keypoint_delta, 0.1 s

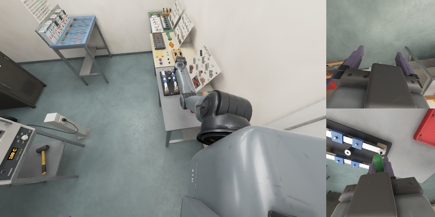R 134 747 726, 1 100 3, 61 2 -79, 20. L -469 703 -243, 0 100 0, 22 0 98, 94. Base. Head -77 60. Camera 1754, 0 87 50, 100 0 0

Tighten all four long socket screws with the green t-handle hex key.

R500502500506501493495501507 E500500
